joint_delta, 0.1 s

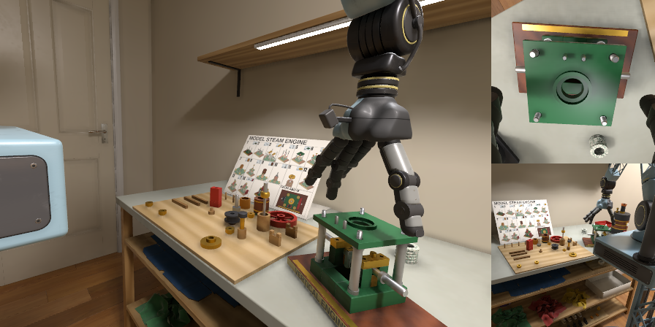R joints 32 27 10 118 -9 36 -75, 571 -232 979, -1 -1 -100, 51 86 -1, 152, tips 0 -90 177, 30 124 157, 0 86 179, -30 126 156. Torso joints 546. Camera 132 -349 1096, 73 66 -15, 68 -74 5

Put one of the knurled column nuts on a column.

Rt500497499i500499500m500504499r500500501
